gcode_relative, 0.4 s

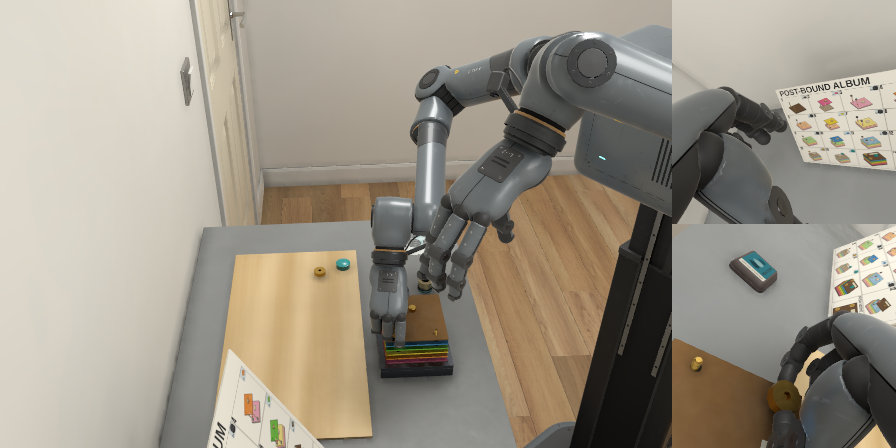R 456 -220 936, -2 1 -100, 73 68 -1, 8, tips 15 28 107, 25 62 108, 6 44 68, -13 40 60. L 604 59 1367, 0 0 -100, -100 0 0, 96, tips 17 13 122, 29 -106 123, 6 -107 125, -18 -107 121. Base. Camera 1103 477 1858, -49 -66 -58, -79 61 -3

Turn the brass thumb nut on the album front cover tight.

T1 G91 G1 X-1.6 Y-3.8 Z0.6 A0.2 B-0.1 C-46.9 S0.0
T1 M100 (middle) 0.0 0.0 -3.1
T1 M100 (ring) -0.1 1.2 -2.0
